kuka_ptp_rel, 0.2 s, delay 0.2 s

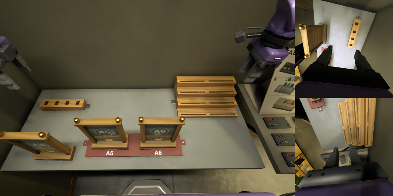R joints 154 60 36 103 82 109 -95, 468 -346 302, 0 0 -100, 100 -1 0, 34. L joints 138 73 57 96 -30 -127 -24, 469 425 301, -1 -1 -100, 100 -1 -1, 70. Torso joints 730. Head -1 54. Camera 123 -1 656, 58 -1 -81, -2 -100 0

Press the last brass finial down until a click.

; hold
